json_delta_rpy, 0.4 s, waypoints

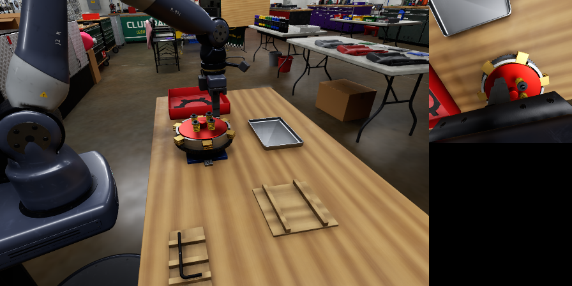R 505 43 936, 2 1 -100, -30 -95 -1, 0. Base. Camera 199 -563 1228, 38 77 -51, 89 -46 -4

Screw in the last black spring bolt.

{"arm": {"position": {"x": -29.5, "y": -3.9, "z": -1.9}, "rotation": {"roll": -0.4, "pitch": 0.5, "yaw": 0.1}}, "base": {"forward": -0.6, "left": -0.2, "turn_left": 0.0}}
